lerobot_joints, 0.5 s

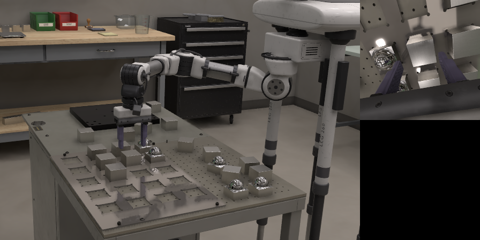R joints 41 98 -88 85 -82 92 -46, 813 20 69, 0 1 -100, 100 0 0, 66. Torso joints 541. Base. Camera 1393 1458 619, -44 -85 -29, -89 45 4
{"j1.pos": 41.3, "j2.pos": 98.2, "j3.pos": -88.3, "j4.pos": 85.3, "j5.pos": -81.6, "j6.pos": 91.7, "j7.pos": -45.8, "grip.pos": 60, "t1.pos": 541.4, "forward.pos": 0.0, "left.pos": 0.0, "turn_left.pos": 0.0}

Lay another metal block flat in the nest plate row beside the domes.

{"j1.pos": 59.6, "j2.pos": 100.2, "j3.pos": -84.1, "j4.pos": 102.0, "j5.pos": -78.7, "j6.pos": 93.4, "j7.pos": -46.3, "grip.pos": 60, "t1.pos": 541.4, "forward.pos": 0.0, "left.pos": 0.0, "turn_left.pos": 0.0}
